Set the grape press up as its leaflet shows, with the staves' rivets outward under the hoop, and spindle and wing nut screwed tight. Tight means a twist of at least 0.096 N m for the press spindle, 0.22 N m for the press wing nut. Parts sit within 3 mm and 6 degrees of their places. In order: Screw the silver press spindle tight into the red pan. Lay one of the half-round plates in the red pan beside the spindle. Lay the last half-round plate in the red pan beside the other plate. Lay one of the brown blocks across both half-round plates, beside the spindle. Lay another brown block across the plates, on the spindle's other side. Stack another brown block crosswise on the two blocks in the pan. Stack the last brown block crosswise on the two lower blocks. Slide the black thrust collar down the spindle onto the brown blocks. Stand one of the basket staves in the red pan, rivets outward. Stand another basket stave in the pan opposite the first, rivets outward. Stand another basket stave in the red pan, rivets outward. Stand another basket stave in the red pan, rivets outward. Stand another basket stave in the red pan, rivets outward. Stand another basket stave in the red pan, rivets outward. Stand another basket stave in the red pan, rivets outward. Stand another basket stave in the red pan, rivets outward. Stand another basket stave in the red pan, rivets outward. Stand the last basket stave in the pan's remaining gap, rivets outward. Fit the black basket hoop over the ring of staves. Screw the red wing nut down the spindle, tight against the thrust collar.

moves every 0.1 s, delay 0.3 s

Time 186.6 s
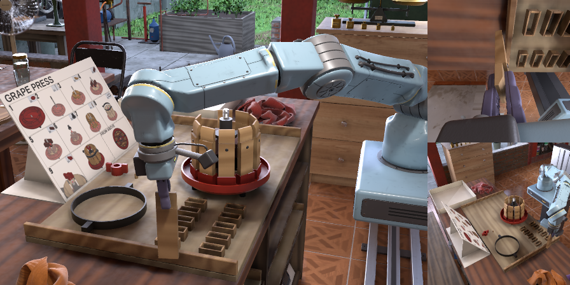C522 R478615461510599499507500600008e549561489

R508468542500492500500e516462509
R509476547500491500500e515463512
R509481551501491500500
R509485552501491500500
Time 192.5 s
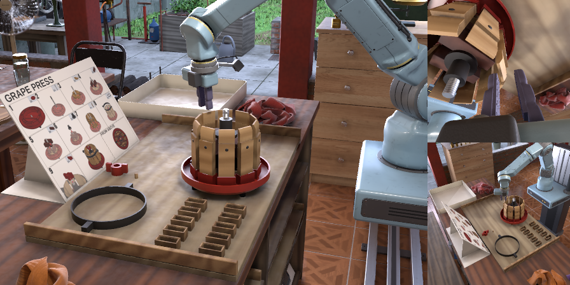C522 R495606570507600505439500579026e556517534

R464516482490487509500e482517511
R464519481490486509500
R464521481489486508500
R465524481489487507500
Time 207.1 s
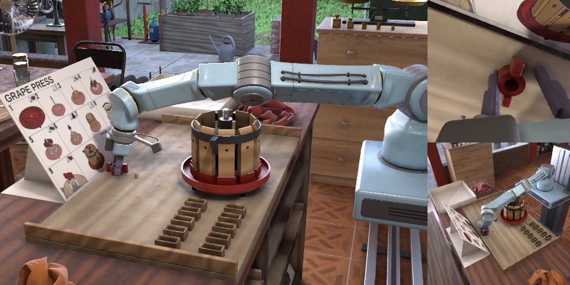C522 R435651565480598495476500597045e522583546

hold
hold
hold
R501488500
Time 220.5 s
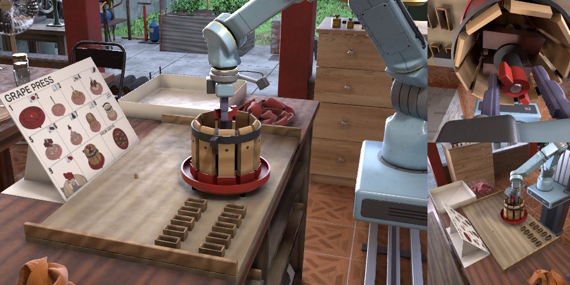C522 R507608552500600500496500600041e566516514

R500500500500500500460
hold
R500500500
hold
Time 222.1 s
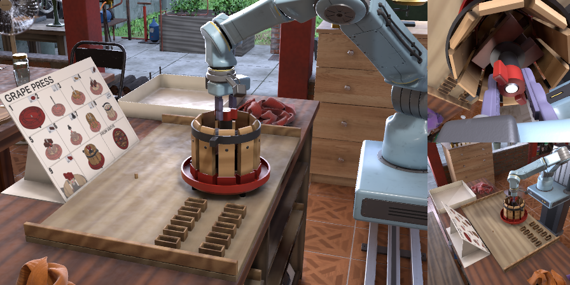C522 R504609554500600499578500562029e560528503

R498500503501520500500
R499500501500508500500
hold
hold
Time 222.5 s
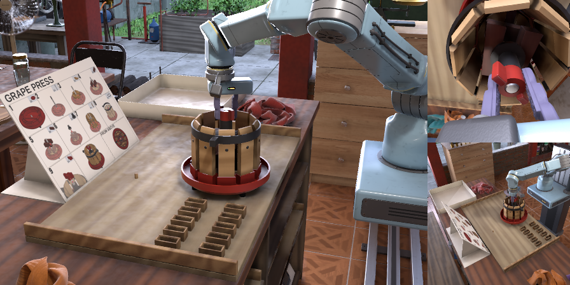C522 R503609556500600500600500508031e557537498

R499500500500501500510
R499500500500501500508
hold
hold
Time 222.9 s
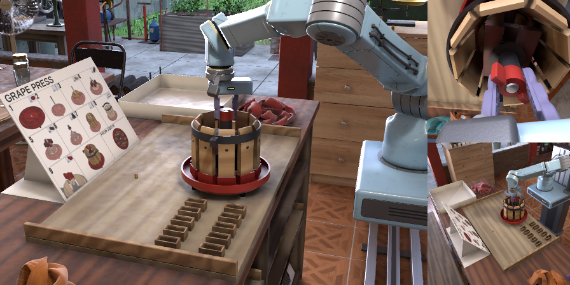C522 R503609556500600500600500505031e556538497

hold
hold
R500498500
R499495500
R499492500
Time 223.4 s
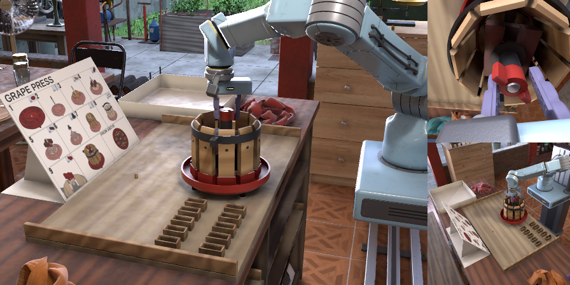C522 R503609556500600500600500504039e556538497

R500491500
R500488500
R500483500
R502474500
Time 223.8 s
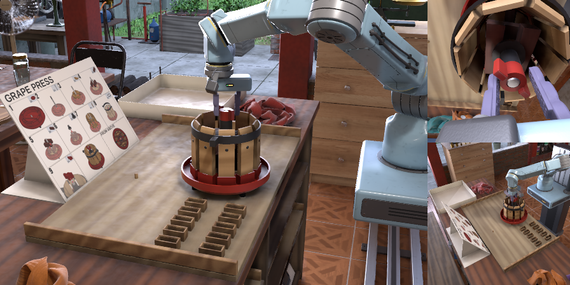C522 R503607556500600500600500504039e557537498

R505466499500500500521e513483504
R512460499e519479502
R520460498
R528465498
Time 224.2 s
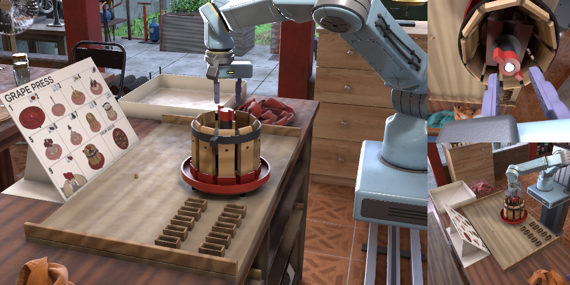C522 R503597556500600500600500504039e560532499

R531473498
R527482498
R520489498
R510495499
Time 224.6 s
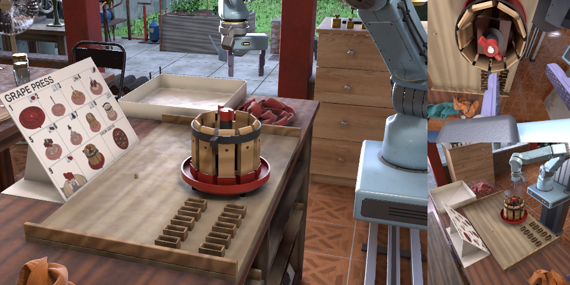C522 R511582556499600500600501504060e571522500

hold
hold
hold
hold
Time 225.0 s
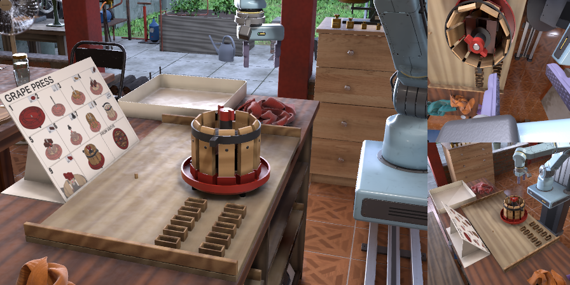C522 R520576555499600500600501504060e580516499

hold
hold
hold
hold
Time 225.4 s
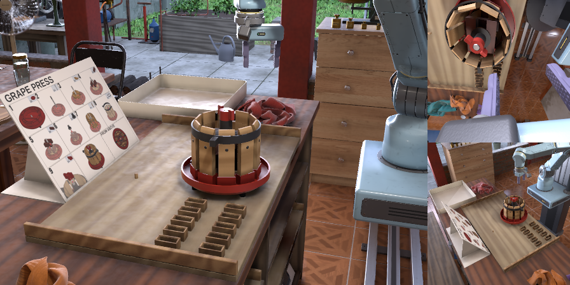C522 R520576555500600500600500504060e579516499

hold
hold
hold
hold
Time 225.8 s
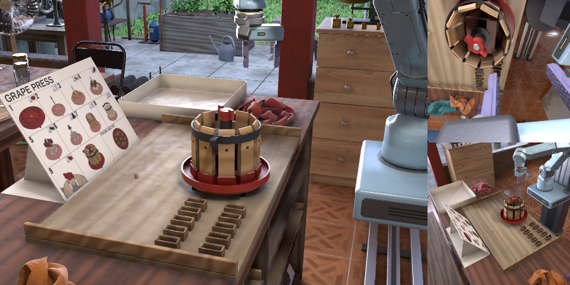C522 R520576555500600500600500504060e579516499

done
